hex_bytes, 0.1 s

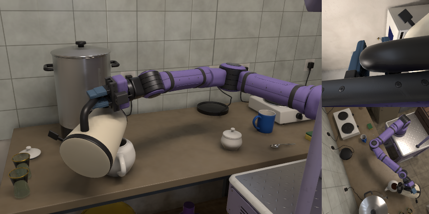R -193 288 808, -88 13 -46, 5 98 17, 23. Camera 611, 1 36 93, 100 -2 0

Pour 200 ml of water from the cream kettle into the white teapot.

8297EB7DF839801838FF0
